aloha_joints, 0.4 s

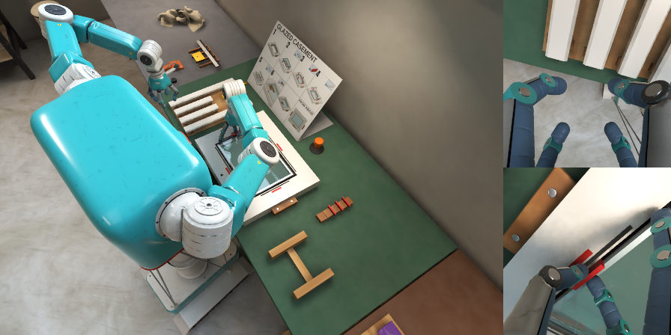R joints 66 -8 -58 56 -128 95 -10, 421 89 52, -2 -4 -100, -20 -98 4, 3, tips 0 -8 123, 79 0 121, 0 8 123, -75 0 122. L joints 32 92 -52 133 -102 71 11, 293 388 105, 1 -1 -100, 75 -66 1, 58, tips 0 36 123, 35 0 123, 0 -36 123, -35 0 123. Torso joints 535. Base. Camera -37 -491 967, 36 39 -85, 74 -67 1
[0.565, 1.608, -0.903, 2.327, -1.778, 1.242, 0.189, 0.46, 0.000, 0.036, 0.123, 0.035, 0.000, 0.123, 0.000, -0.036, 0.123, -0.035, 0.000, 0.123, 1.151, -0.132, -1.008, 0.982, -2.230, 1.660, -0.176, 0.02, 0.000, -0.008, 0.123, 0.079, 0.000, 0.121, 0.000, 0.008, 0.123, -0.075, 0.000, 0.122, 0.535, 0.000, 0.000, 0.000]

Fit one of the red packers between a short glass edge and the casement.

[0.565, 1.609, -0.903, 2.327, -1.778, 1.241, 0.188, 0.46, 0.000, 0.035, 0.124, 0.035, 0.000, 0.123, 0.000, -0.035, 0.124, -0.036, 0.000, 0.123, 1.153, -0.134, -1.009, 0.980, -2.229, 1.658, -0.180, 0.13, 0.000, -0.016, 0.123, 0.089, 0.000, 0.115, 0.000, 0.014, 0.123, -0.087, 0.000, 0.116, 0.535, 0.000, 0.000, 0.000]
